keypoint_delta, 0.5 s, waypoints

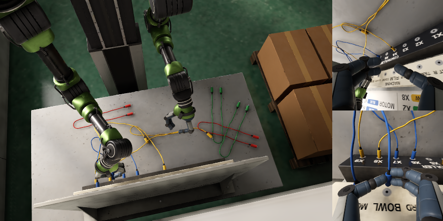R -230 1148 164, 3 98 -18, 95 3 32, 4, tips 0 -9 126, 12 13 130, -12 12 131. L 43 1089 348, -30 84 -45, 83 -1 -56, 25, tips 0 22 129, 12 -20 130, -12 -20 130. Base. Camera 2153, 0 93 38, 100 0 0

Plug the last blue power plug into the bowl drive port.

R500498489503499502495499499t500510494i500489494m500488493 L500500500496500503503500498t500501500i500499500m500500500 B500499500
